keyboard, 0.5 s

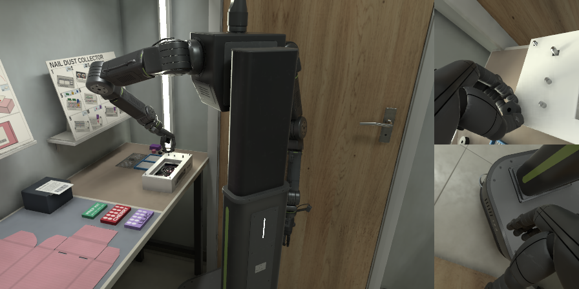R 344 889 1196, 29 82 49, -43 57 -70, 81, tips 13 -10 103, 18 89 104, 3 90 105, -11 90 102, -24 88 86. L -217 566 1377, -2 100 0, -83 -2 -56, 11, tips 16 -28 104, 20 -52 105, 4 -52 104, -8 -35 47, -18 -35 43. Base. Camera 1400, 1 36 93, 100 -2 0

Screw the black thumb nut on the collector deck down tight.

L> a1 r1 e46 x11 thumb -1 -1 0 ring -1 -2 -1
